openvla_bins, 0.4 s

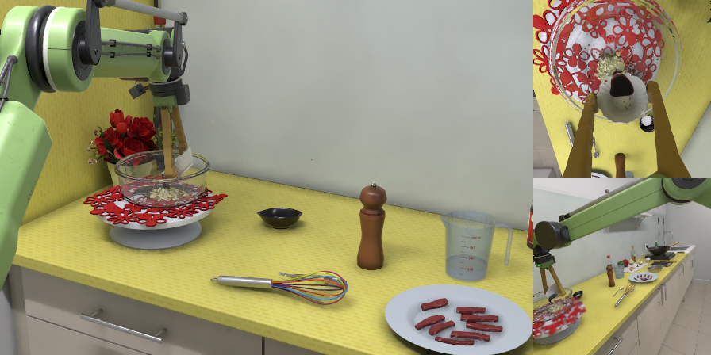R -191 -30 1856, 11 93 35, 21 -37 91, 87. Camera 1631, 0 -94 -34

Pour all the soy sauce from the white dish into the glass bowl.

126 125 128 122 130 96 175
